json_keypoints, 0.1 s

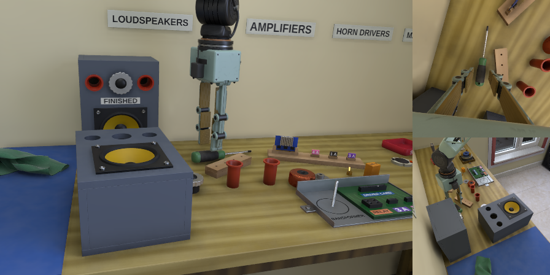R 721 -610 65, 0 0 -100, -96 -28 0, 50. Camera -162 -335 369, 91 -27 -31, -27 -96 5
{"arm": {"points": [721.5, -609.8, 185.4, 754.9, -600.5, 65.3, 688.0, -620.3, 65.4]}}

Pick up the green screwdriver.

{"arm": {"points": [721.3, -608.3, 170.7, 754.7, -599.0, 50.6, 687.9, -618.8, 50.8]}}
